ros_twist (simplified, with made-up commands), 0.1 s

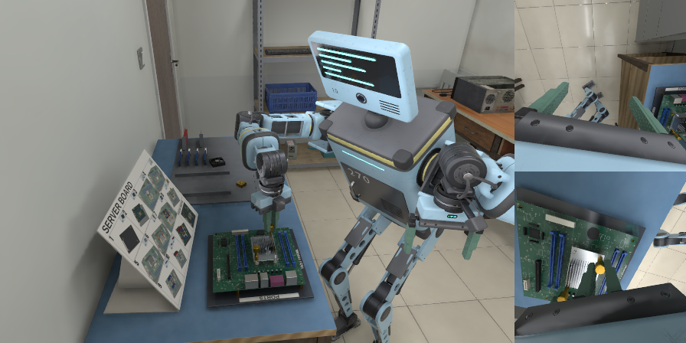R 518 -35 97, 0 0 -100, -100 -1 0, 17. L 380 379 225, -1 0 -100, 71 -71 -1, 110. Base. Camera 1043 647 751, -50 -72 -48, -82 58 -1

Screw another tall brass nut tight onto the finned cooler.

right_twist: {linear: {x: 0.000, y: 0.000, z: 0.000}, angular: {x: 0.00, y: 0.00, z: 0.00}}
right_gripper: {position: 0.032}
left_twist: {linear: {x: 0.000, y: 0.000, z: 0.000}, angular: {x: 0.00, y: 0.00, z: 0.00}}
left_gripper: {position: 0.110}
cmd_vel: {linear: {x: 0.000, y: 0.000}, angular: {z: 0.00}}
